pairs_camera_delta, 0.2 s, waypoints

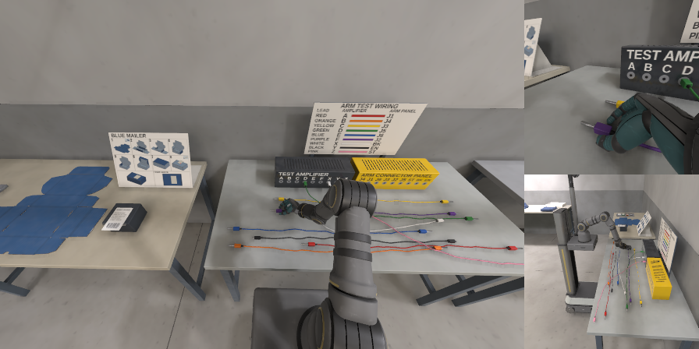R 91 173 890, -70 50 50, 2 -70 72, 14, tips 12 21 105, 13 58 105, 5 37 62. Base. Camera 760, 0 -71 -70

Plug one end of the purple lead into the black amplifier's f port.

position x=-1 y=+1 z=+1 rotation rx=+0.6 ry=-0.3 rz=+0.4 grip=-5 thumb thumb_x=+0 thumb_y=+4 thumb_z=+0 index index_x=+0 index_y=-4 index_z=+0 middle middle_x=+0 middle_y=-1 middle_z=-1 | base forward=+0 left=+0 turn_left=+0.0
